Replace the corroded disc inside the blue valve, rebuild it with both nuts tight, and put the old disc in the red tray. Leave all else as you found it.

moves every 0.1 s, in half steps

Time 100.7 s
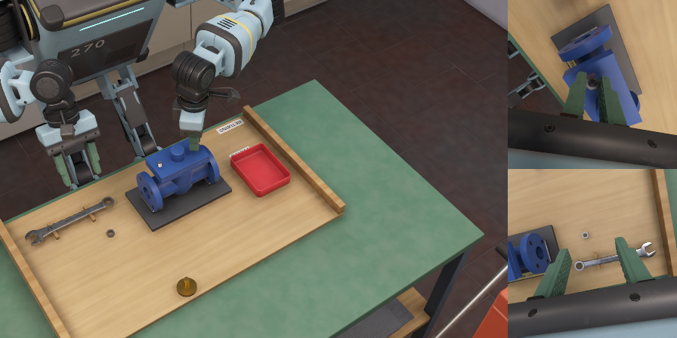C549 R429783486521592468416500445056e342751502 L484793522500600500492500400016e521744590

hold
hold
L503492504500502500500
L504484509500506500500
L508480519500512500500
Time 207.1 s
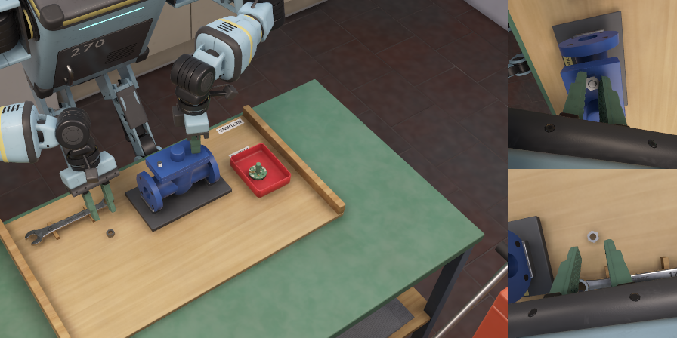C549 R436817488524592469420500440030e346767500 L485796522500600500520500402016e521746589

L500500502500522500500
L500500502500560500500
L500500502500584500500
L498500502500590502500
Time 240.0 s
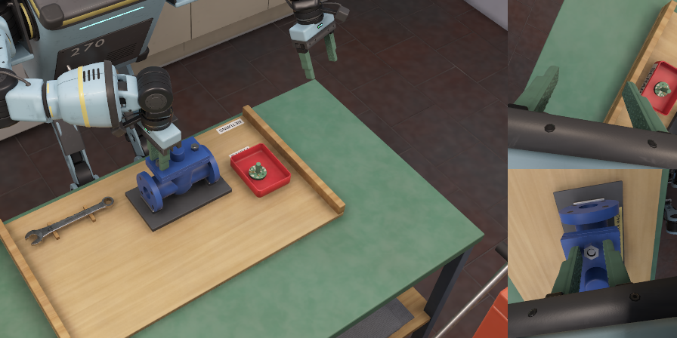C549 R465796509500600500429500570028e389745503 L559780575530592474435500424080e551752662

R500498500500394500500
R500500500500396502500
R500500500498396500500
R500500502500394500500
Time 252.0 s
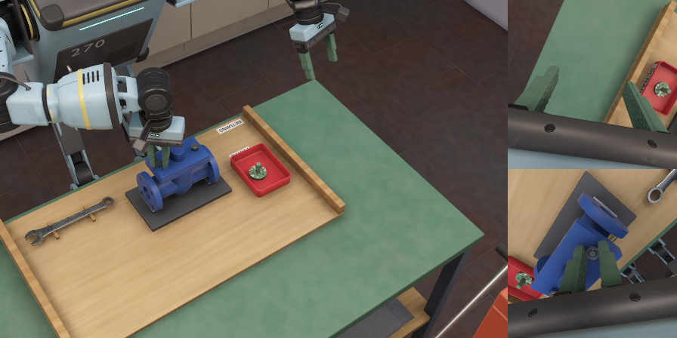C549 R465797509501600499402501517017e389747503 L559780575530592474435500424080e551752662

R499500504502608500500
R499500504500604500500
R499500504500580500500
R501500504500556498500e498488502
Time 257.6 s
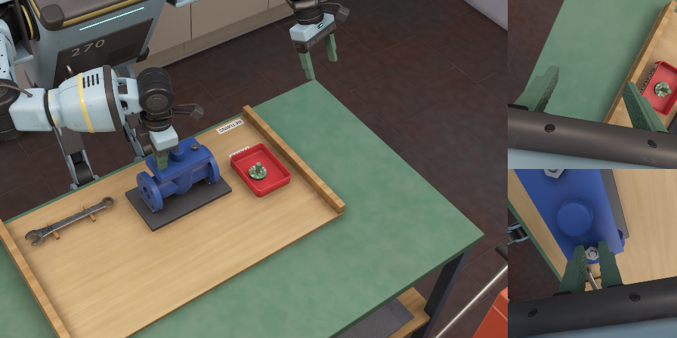C549 R466797509501600500536499407017e390752502 L559780575530592474435500424080e551752662

R496500501500608500500
R496500503500606500500
R496500503500606500500
R496500503500608500500
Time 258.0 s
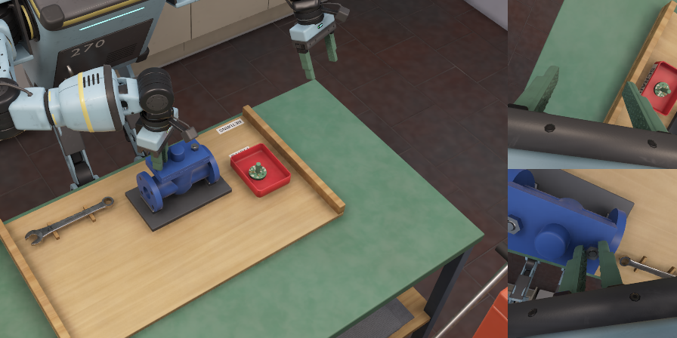C549 R466797509500600499456499410017e390751502 L559780575530592474435500424080e551752662

R496500503502592500500e496488501
R497500505502564500500
R497500505500538500500
hold
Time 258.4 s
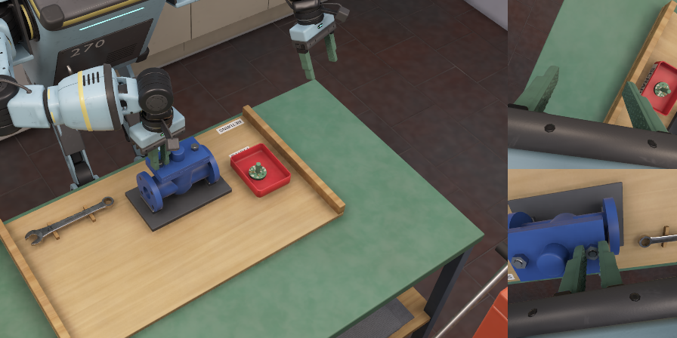C549 R466797509501600499423500437017e389749502 L559780575530592474435500424080e551752662

hold
R497500505502500502500
hold
hold
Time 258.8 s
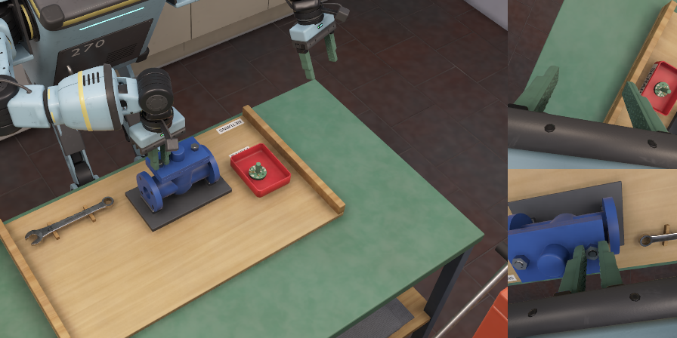C549 R466797509501600499422500437017e389749502 L559780575530592474435500424080e551752662

R497500505500504500500
R497500505500510500500
R497500505502512502500
R497500505502512502500
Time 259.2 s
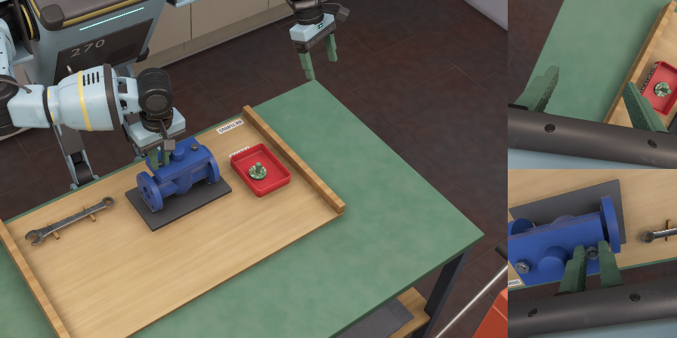C549 R466797509501600499417500444017e389749502 L559780575530592474435500424080e551752662

R497500505500512502500
R497500505500512502500
R497500505502512500500
R497500505502512500500
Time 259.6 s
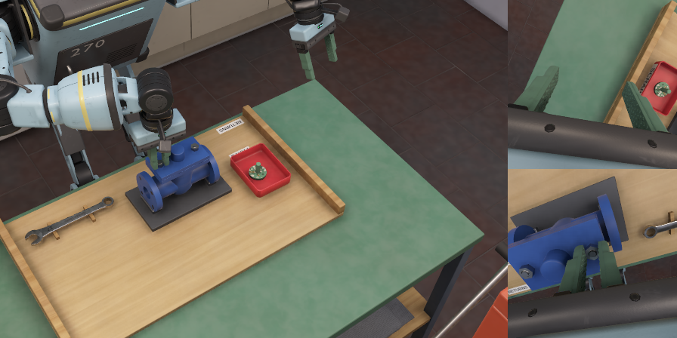C549 R466797509501600499412500452017e389749502 L559780575530592474435500424080e551752662

R497500505500510502500
R497500505500506502500
R500500500500496500500
hold
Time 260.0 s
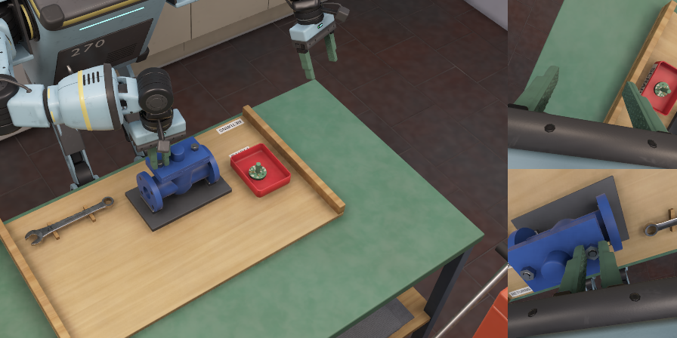C549 R466797509501600499411500454017e389749502 L559780575530592474435500424080e551752662

hold
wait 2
R498500500500500500511
hold
hold
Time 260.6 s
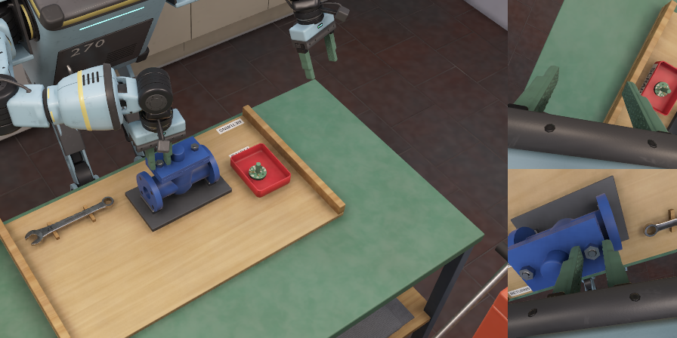C549 R466797509501600499411500454028e389749502 L559780575530592474435500424080e551752662

hold
R502494500
R500484500
R498474500500502500500
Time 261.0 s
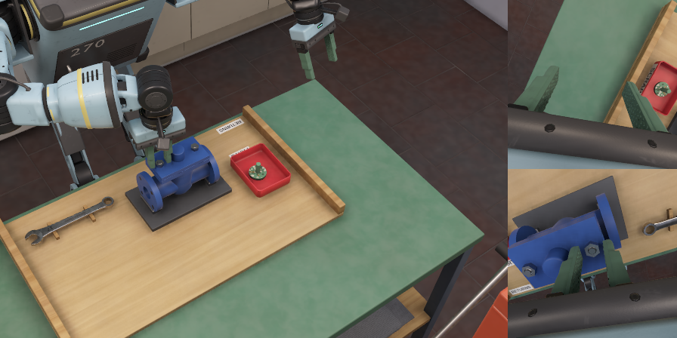C549 R465795509501600499411500454028e389748502 L559780575530592474435500424080e551752662

R494470499500506500500
R487468496498510500500
R480470494494516501500
R474476491492522502500
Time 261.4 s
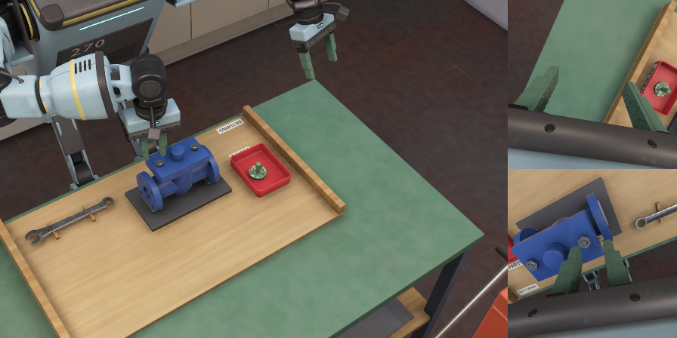C549 R462788508500600496407499463028e387745503 L559780575530592474435500424080e551752662

R465482488492526502500
R461488487492530502518
R461496487490532502500
R463504489491534504500
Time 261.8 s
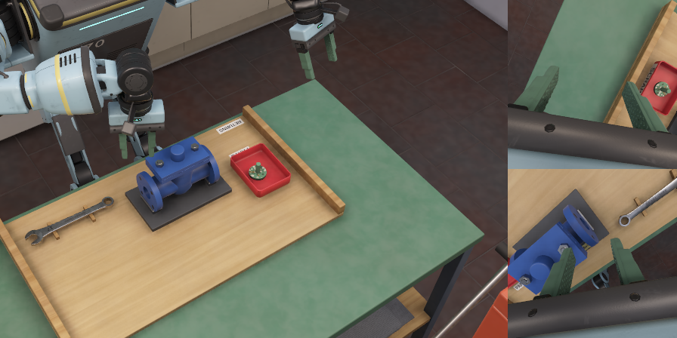C549 R454786505497599490401495486046e380742502 L559780575530592474435500424080e551752662

R465512488491534504500
R466518490490532502500
R466524490490532502500
R468528490490534502500
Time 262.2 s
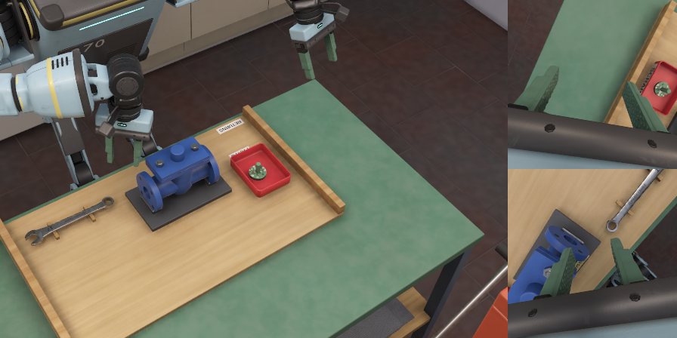C549 R446791503492598484401493512046e375742501 L559780575530592474435500424080e551752662

R468530490491534504500
R468528490491534504500
R466528490490532502500e479500498
R466530490490532502500
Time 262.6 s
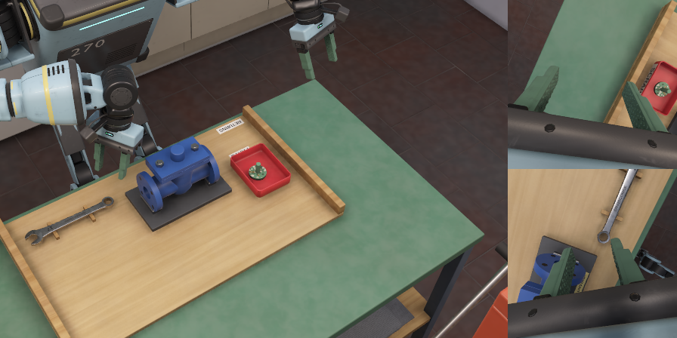C549 R438797501485597479408493537046e371744500 L559780575530592474435500424080e551752662

R468528492490534502500
R468530492492534502500
R466528492491532504500
R466528492491532504500
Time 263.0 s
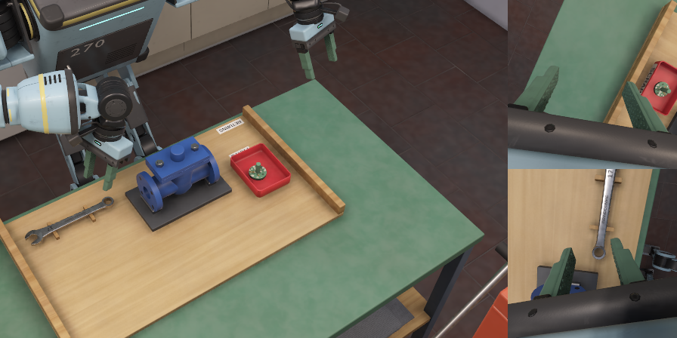C549 R431804499477595477420495560046e368746500 L559780575530592474435500424080e551752662

R468528492490534502500
R468528492490532502500
R472524493492528502500
R477520494494522501500
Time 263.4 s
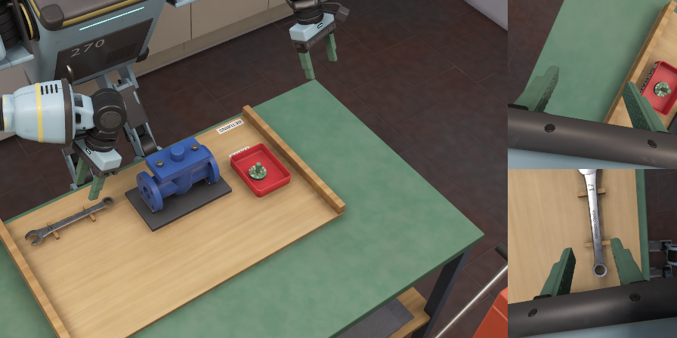C549 R424810498471593477437499577046e365749499 L559780575530592474435500424080e551752662

R481516496494518501500
R487510496496512501500
R496504499
hold
hold
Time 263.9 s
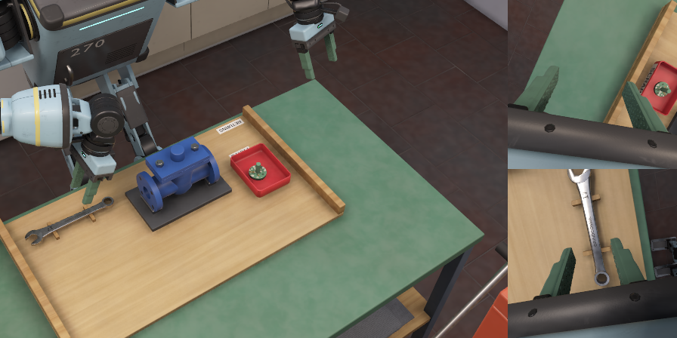C549 R422811497469592477442500582046e364750499 L559780575530592474435500424080e551752662

R497512496
R493524493500502502500
R488536492
R486544490
